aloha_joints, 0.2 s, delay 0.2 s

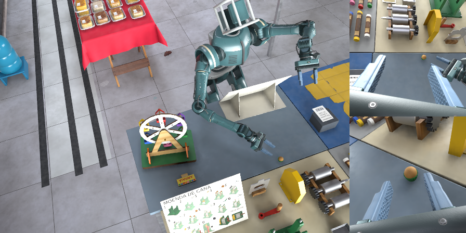R joints 51 40 -59 73 -109 22 -11, 683 -205 70, 77 45 -46, 51 -86 1, 50. L joints 112 27 -82 82 -97 69 32, 608 51 424, 65 -34 -68, -46 -89 0, 68. Torso joints 334. Base. Camera 1206 -1062 1631, -55 27 -79, 54 84 -9
[1.955, 0.476, -1.438, 1.433, -1.686, 1.201, 0.563, 0.62, 0.892, 0.703, -1.036, 1.280, -1.898, 0.387, -0.197, 0.45, 0.334, 0.000, 0.000, 0.000]

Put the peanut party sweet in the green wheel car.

[1.954, 0.477, -1.438, 1.433, -1.686, 1.200, 0.562, 0.62, 0.899, 0.684, -1.043, 1.239, -1.838, 0.379, -0.267, 0.45, 0.334, 0.000, 0.000, 0.000]
